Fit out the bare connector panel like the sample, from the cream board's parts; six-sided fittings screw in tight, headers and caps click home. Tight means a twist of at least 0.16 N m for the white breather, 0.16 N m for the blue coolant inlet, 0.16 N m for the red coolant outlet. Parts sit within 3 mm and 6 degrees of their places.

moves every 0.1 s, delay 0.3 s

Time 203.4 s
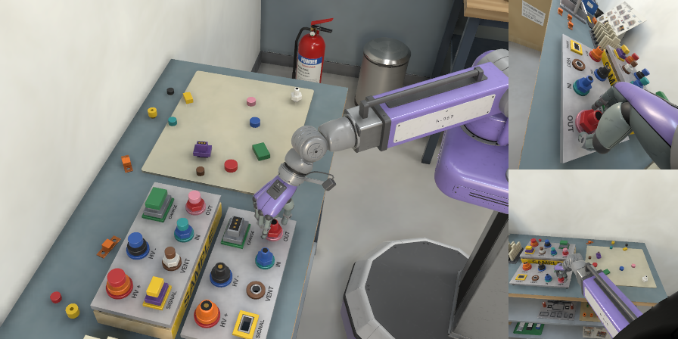C546 R514758451501600501430501428028t515515622i515580623m506536587r491532579l482532570e554705482

R500498500499442499500
R501498500499442499500
R501499500500445499500t500502500i500502500
R501499500500454499500t500505500i500499500
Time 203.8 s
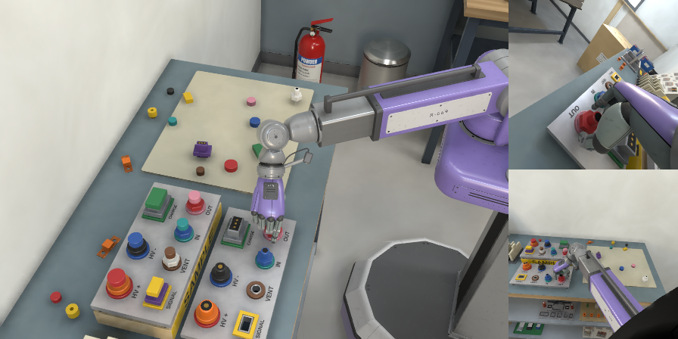C546 R514758451499600500516500401028t515515622i515580623m506536587r491532579l482532570e528706483

R501498500500468499500t500509500i500495500
R501498501500480499500i500493500
R501499501501490499500t499496500i499493500
R501499500i499494500
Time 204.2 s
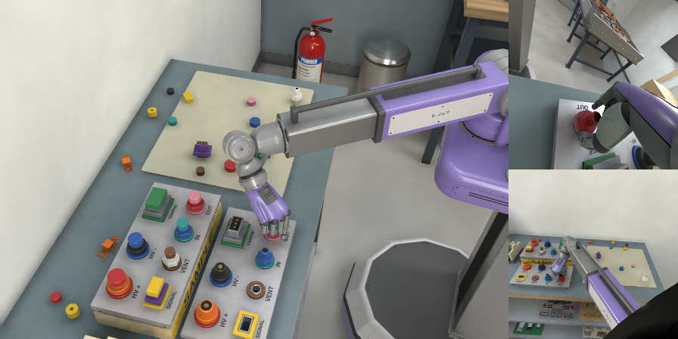C546 R514758451499600499573500431027t515517622i515580623m506536587r491532579l482532570e516706475

R501499500500499500500t500501499i501491499m500500499r500499498
Rt501514497i502485498m500499496r501499496l501500497
Rt501522495i503477495m500498496l502499496
R501499501500506500500t501522494i503476494m500498496r500499496
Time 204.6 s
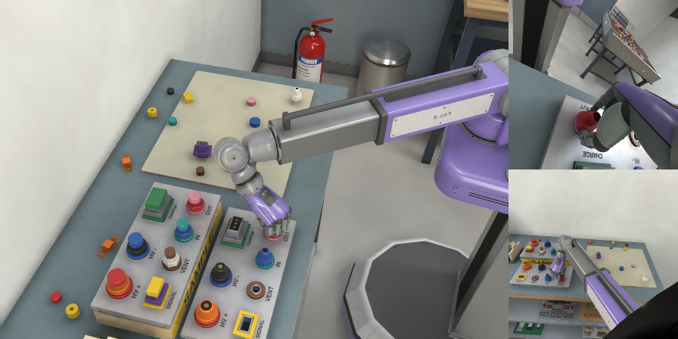C546 R514758451500600500585500447022t515516622i515571623m506536587r491532579l482532570e512706471

R501499501500523500500t502523494i504475493m500498496r500499496l501499496
R500499501500540500500m500498496r500499496l501499496
R500499501500551500500m500499496r500499496l501499496
R500499501500557500500t504523493m500499496r500499496l501500496
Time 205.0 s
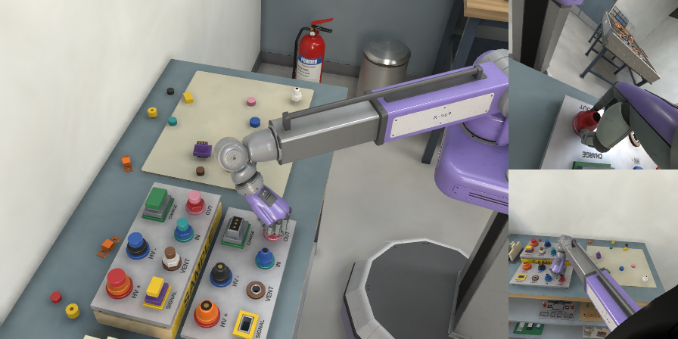C546 R514758451500600499583500444015t515520622i515567623m506535583r492531575l483531566e513706471

R501499502500559500500t505523493m500499496r500499496l501500497
R501499502500560500500m501499496r500499496l500500497
R502499502500560501500t506523493m501499496r500499496
R502499502500560501500
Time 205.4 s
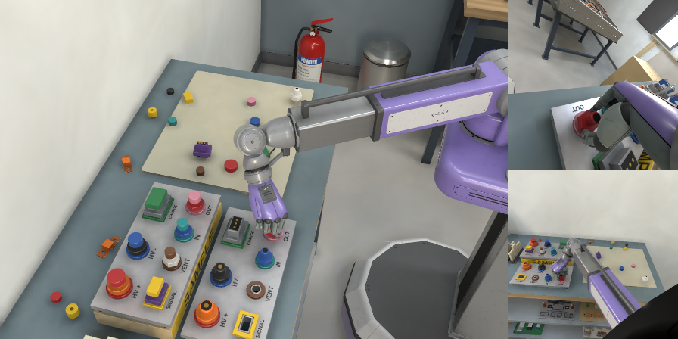C546 R514758451500600500531500405014t513520622i517567623m506533578r492529571l484530561e526706482

R503499502500558501500t507522494m500500497r500500496l500501499
R503499501500556501500
R503499501500555501500
R504499500501555501500t507520494m500501498r500501498
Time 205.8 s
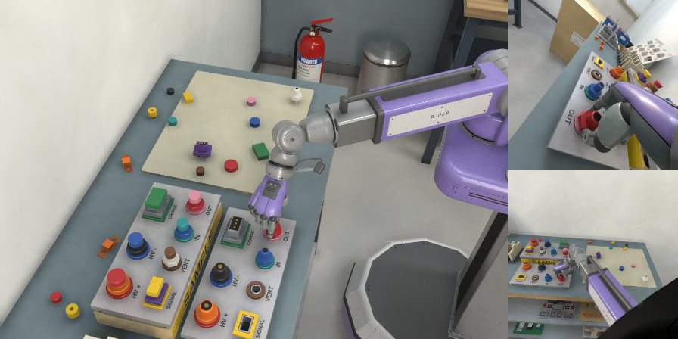C546 R513758451501600500440501420013t513522621i517568623m507532573r492528567l483530558e552705482

R504499500501556500500
R503499500501557500500
R503499500501550501500
R503499499501539501500
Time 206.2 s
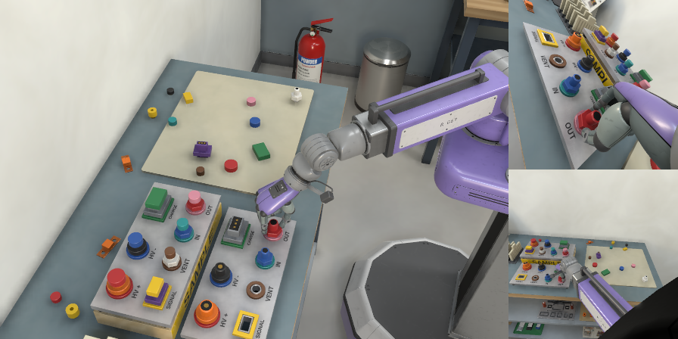C546 R513758452501600499403501476013t514523621i516570623m507532571r492529565l483531557e562705473

R503499499501529500500
R502498499501523499500
R502498499500520499500t504518495
R502499498500519499500
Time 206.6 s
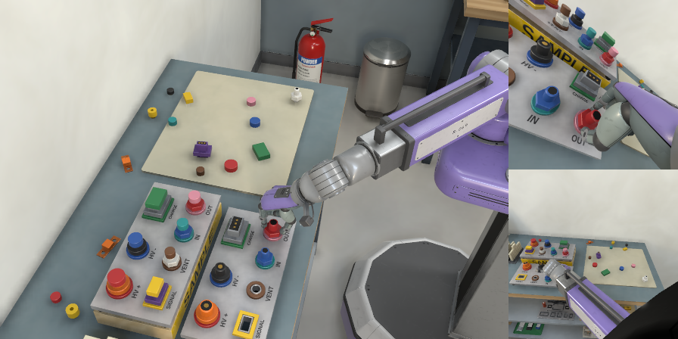C546 R513758452499600499410500543013t516524622i516570623m507533570r492529564l483531557e562706457

R502499498500519499500
R502499498500519499500
R502499499500519500500
R502498499500519500500
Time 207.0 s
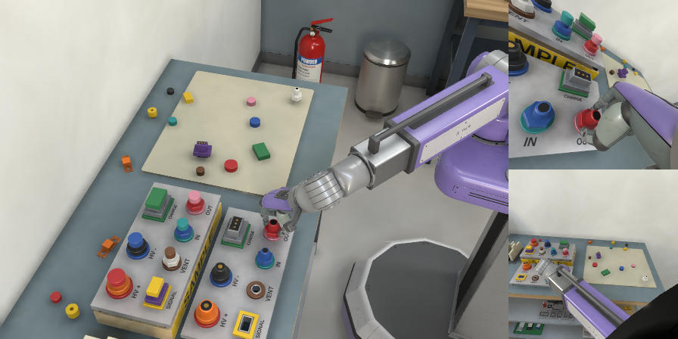C546 R514758452500600499430500571013t516524622i516570623m507533570r492529564l483531557e556706449

R502499499500519499500
R502499499500520499500
R502498499500520499500
R502499499500520499500t507518494
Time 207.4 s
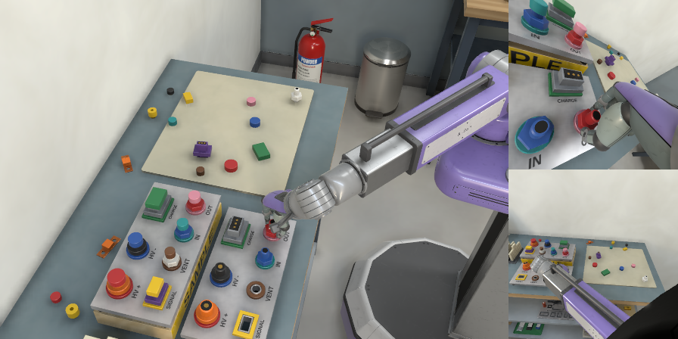C546 R514758452499600500451500587013t515524622i517570623m507533570r492529564l483531557e551706444

R502499499500520499500
R502498499500519499500
R502499499500515499500t509519494
R502499499499510500500
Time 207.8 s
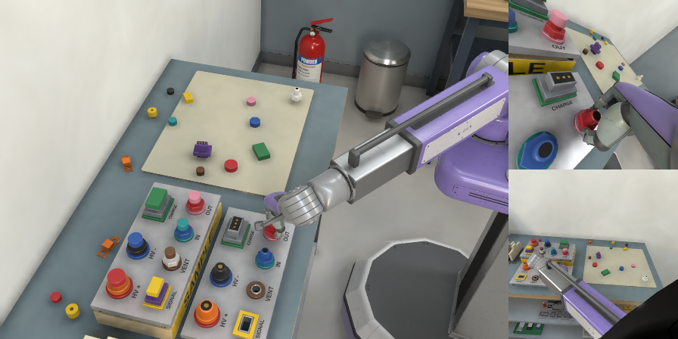C546 R514758452500600500473500596013t513524622i518570623m507533570r492529564l483531557e546706441

R502498499499508500500
R501499501500499500500t511519494
hold
hold
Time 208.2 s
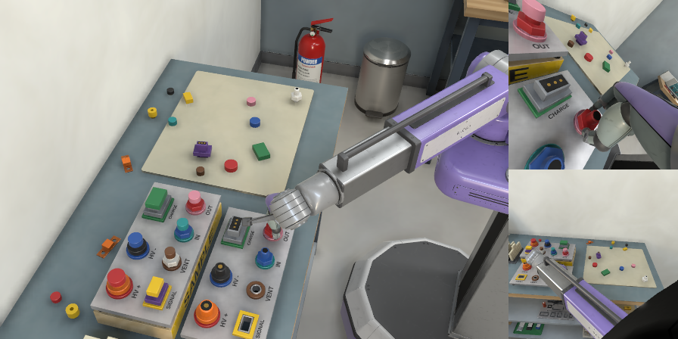C546 R514758452500600500493500600013t513523622i518570623m507533570r492529564l483531557e541706439

hold
Rt512521494i501474493
Rt508514497i500482496
R501498499t502503499i500496499r500500499
Rt500499500i501500500r500500501
Ri501500500r499500500
Rt500499500i500499500r500500499
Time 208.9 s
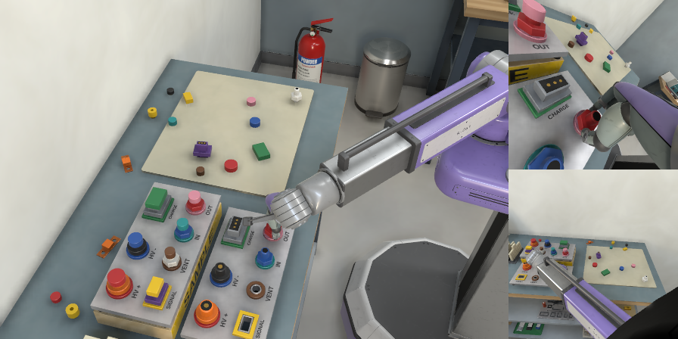C546 R514758452499600500491500600014t514522622i518569623m507533570r492529564l483531557e541706439

Rt500499500i499500500r500500499
Rt500496500i500502500
R501499501t500494500i499508500m500501507r500500503l500499504
Rt501496500i498508499m499501511r499501507l500500504
Rt501499500i497504499m499502511r499501505l500501509
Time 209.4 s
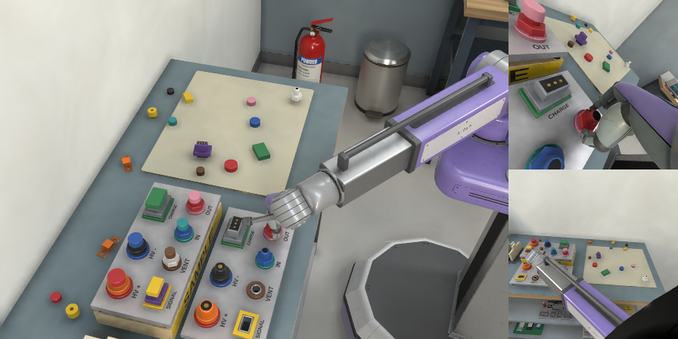C546 R514758452500600500492500600017t514521622i518572624m507533570r492529565l483531557e541706439

Rm499503508r499500503l500501505
Ri499499500m500502506r500501503l500500506
Rm500501503r500501503l500500505
R501494501m500501502r500501503
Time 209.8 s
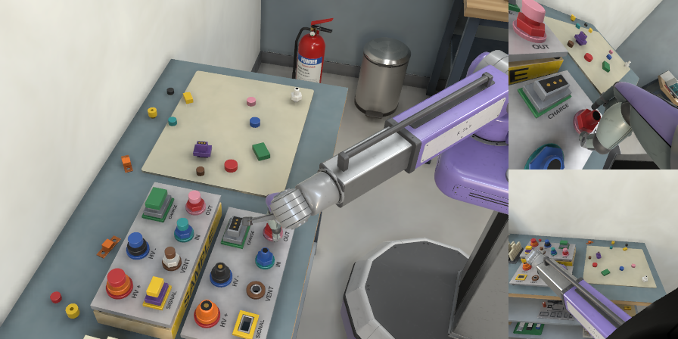C546 R514758452500600500492500600026t514516622i516579623m506534581r492530571l483531563e541706439

R501487501m500501502r500501503
R501478501l500501502
R500471501t501499500i500499500r500500502l500502503
R498472504t501503500i500495500l500501502
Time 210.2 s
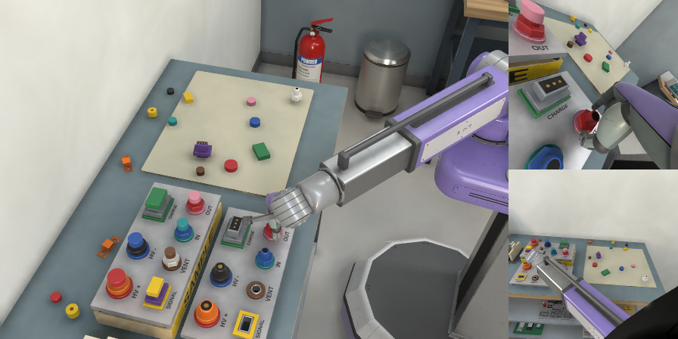C546 R514756452500600500492500600026t515517622i515579623m506536585r492531576l482531568e541705439

R494476509t500506500
R486482522500501500500t500510500i500495500
R478485536500502500500i500496500
R471490547500503500500t500502500i500496500
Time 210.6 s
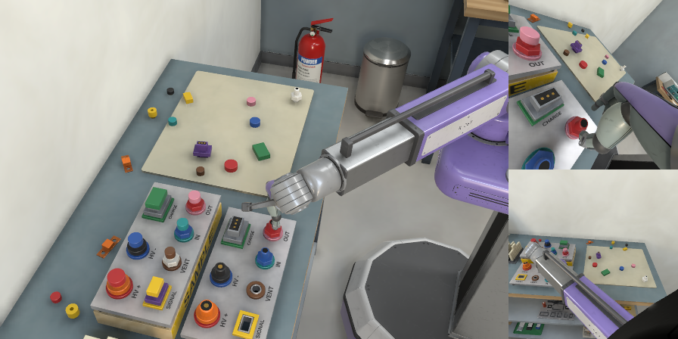C546 R513746453500600500492500600024t515518622i515576623m506536587r492531579l482532570e541697439

R466493553500504500500t500502500i500496500
R464496555501504500500t500503499i500495499m500500499r500500499
R463498557501504500500t500499500i499500500m499500500
R464500556500504501500t499500500i499500500m500500501
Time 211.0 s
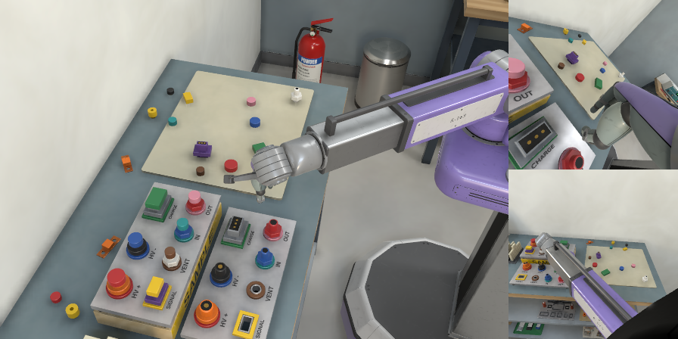C546 R503741468500600500495500600013t515525622i515571623m506536587r492531579l482532570e532691450

R464502556500504501500t501508498i501492499m500499499r500500498l501500499
R464505556501504501500t500499500i500501500m500499500r500500499
R464508556501503500500t500498501i500502500m500500501l500500501
R468510551501503500500t500497501m500501501
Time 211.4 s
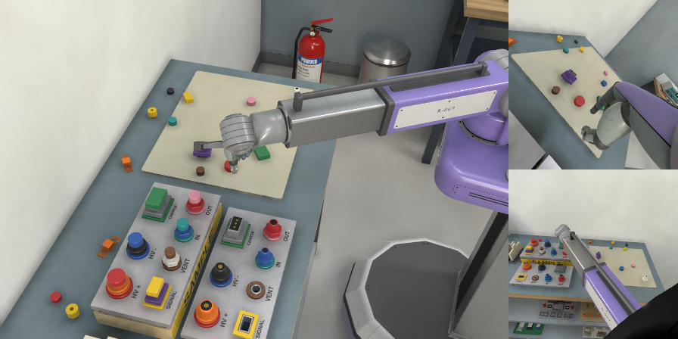C546 R487740491501600499501501600011t515526622i515569623m506536587r492531578l482532570e516691469

R472511545500503501500
R478512535500503501500
R483513527
R490512517501501501500
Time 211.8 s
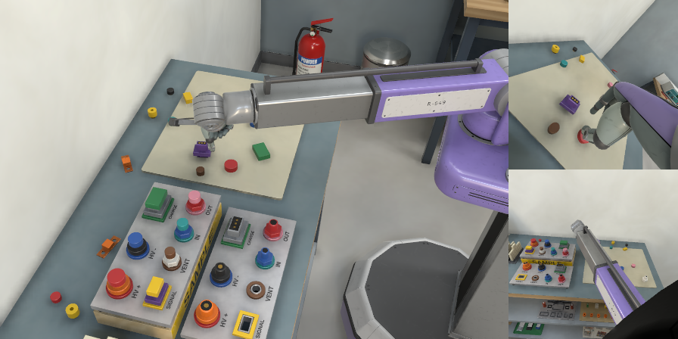C546 R473744513501600500506500600011t515527622i515568623m506537587r492531578l482532570e501693487

R496510509
R500506503
hold
hold
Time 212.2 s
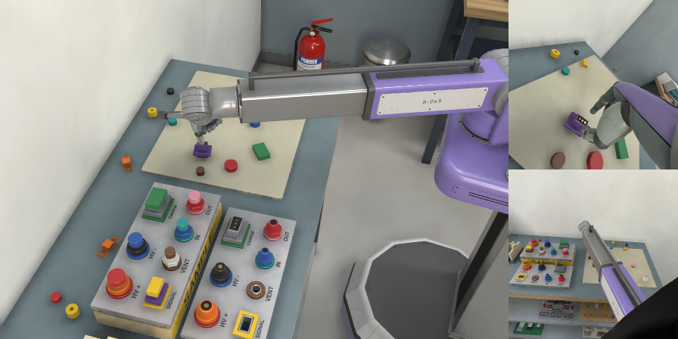C546 R466750523501600500509500600011t515527622i515568623m506537587r492531578l482532570e492698497

hold
hold
hold
R502498500
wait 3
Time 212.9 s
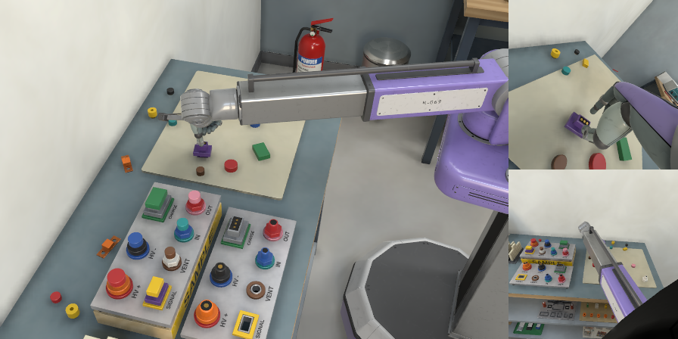C546 R466751523500600500509500600011t515527622i515568623m506537587r492531578l482532570e492700498

R500504501
R499510501t500501500i500501500
R499513501t500504500i500498500
R500512500t500504500i501494499
R501509500t500504500i501491499
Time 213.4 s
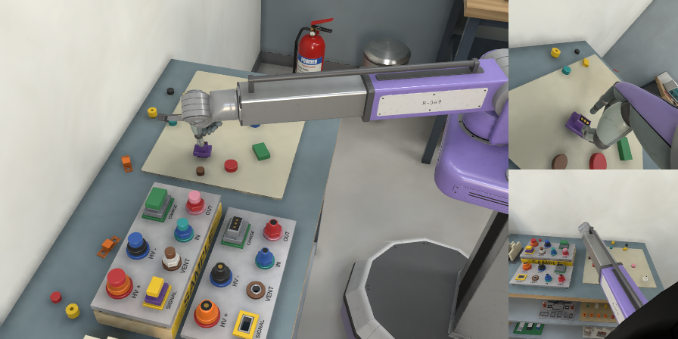C546 R466752523500600500509500600011t515527622i515568623m506537587r492531578l482532570e492700498

R501506500t500504500
Ri500497500
R502500501t500499500i499506501
Rt500505498i500499500m500499498r500500499l501500499
